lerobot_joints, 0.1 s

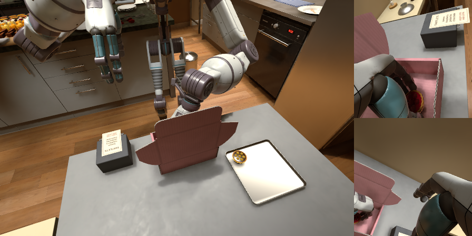R joints 82 43 -43 121 49 -105 53, 674 -165 389, 0 0 -100, 100 0 0, 119, tips 21 -14 152, 30 130 154, 6 130 155. L joints 64 22 -49 91 48 -78 6, 720 -20 61, -19 5 -98, -71 68 17, 50, tips 21 -23 153, 30 -92 155, 6 -93 154. Torso joints 497. Base. Camera 1130 -43 610, -69 5 -72, 13 99 -6
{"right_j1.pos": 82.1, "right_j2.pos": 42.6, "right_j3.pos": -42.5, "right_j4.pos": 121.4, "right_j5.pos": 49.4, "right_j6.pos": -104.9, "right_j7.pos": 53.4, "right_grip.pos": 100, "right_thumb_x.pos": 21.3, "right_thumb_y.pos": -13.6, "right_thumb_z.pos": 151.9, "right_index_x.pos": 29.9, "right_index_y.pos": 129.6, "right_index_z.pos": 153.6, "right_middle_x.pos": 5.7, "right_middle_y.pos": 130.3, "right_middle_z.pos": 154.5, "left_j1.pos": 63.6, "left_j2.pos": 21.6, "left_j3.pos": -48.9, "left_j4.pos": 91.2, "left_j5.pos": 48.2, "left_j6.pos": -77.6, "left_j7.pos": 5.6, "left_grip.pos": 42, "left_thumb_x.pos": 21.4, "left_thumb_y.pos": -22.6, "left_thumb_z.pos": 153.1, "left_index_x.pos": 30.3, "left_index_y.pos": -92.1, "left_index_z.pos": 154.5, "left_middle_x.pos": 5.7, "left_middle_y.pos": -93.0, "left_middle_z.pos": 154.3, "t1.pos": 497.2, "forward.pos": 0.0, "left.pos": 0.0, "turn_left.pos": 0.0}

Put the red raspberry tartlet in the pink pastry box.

{"right_j1.pos": 82.1, "right_j2.pos": 42.6, "right_j3.pos": -42.6, "right_j4.pos": 121.4, "right_j5.pos": 49.4, "right_j6.pos": -104.9, "right_j7.pos": 53.4, "right_grip.pos": 100, "right_thumb_x.pos": 21.2, "right_thumb_y.pos": -13.5, "right_thumb_z.pos": 151.9, "right_index_x.pos": 30.0, "right_index_y.pos": 129.5, "right_index_z.pos": 153.6, "right_middle_x.pos": 5.7, "right_middle_y.pos": 130.2, "right_middle_z.pos": 154.5, "left_j1.pos": 62.1, "left_j2.pos": 21.8, "left_j3.pos": -49.3, "left_j4.pos": 90.6, "left_j5.pos": 47.4, "left_j6.pos": -75.7, "left_j7.pos": 5.0, "left_grip.pos": 29, "left_thumb_x.pos": 21.5, "left_thumb_y.pos": -26.7, "left_thumb_z.pos": 152.6, "left_index_x.pos": 30.1, "left_index_y.pos": -89.4, "left_index_z.pos": 153.7, "left_middle_x.pos": 5.8, "left_middle_y.pos": -91.4, "left_middle_z.pos": 153.9, "t1.pos": 497.4, "forward.pos": 0.0, "left.pos": 0.0, "turn_left.pos": 0.0}
